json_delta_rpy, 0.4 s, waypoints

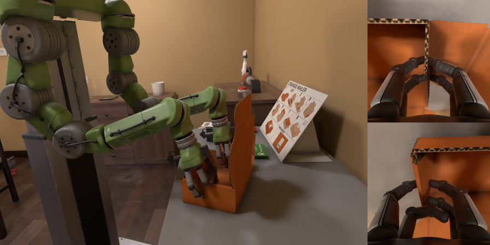R 511 -92 855, 38 -1 -93, 7 100 2, 12, tips 19 -21 145, 18 7 142, -18 3 136, -18 22 96. L 530 142 835, 22 -2 -97, 10 100 0, 0, tips 19 2 143, 18 -12 148, -18 -6 138, -18 7 139. Base. Camera 685 -691 1255, -36 89 -29, 93 35 -7

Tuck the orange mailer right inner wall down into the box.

{"right": {"position": {"x": -0.8, "y": -2.5, "z": -24.3}, "rotation": {"roll": -6.3, "pitch": 0.5, "yaw": -3.1}, "grip": 0.00, "thumb": {"thumb_x": 0.0, "thumb_y": 7.2, "thumb_z": -2.2}, "index": {"index_x": 0.0, "index_y": -13.9, "index_z": -7.7}, "middle": {"middle_x": 0.0, "middle_y": -13.1, "middle_z": -8.7}, "ring": {"ring_x": 0.0, "ring_y": -2.1, "ring_z": 5.0}}, "left": {"position": {"x": -2.4, "y": 2.0, "z": -6.1}, "rotation": {"roll": 0.2, "pitch": 0.7, "yaw": 0.2}, "thumb": {"thumb_x": 0.1, "thumb_y": -6.6, "thumb_z": -3.5}, "index": {"index_x": 0.0, "index_y": 13.6, "index_z": -5.5}, "middle": {"middle_x": 0.0, "middle_y": 14.2, "middle_z": -6.7}, "ring": {"ring_x": 0.0, "ring_y": -13.0, "ring_z": -6.0}}}
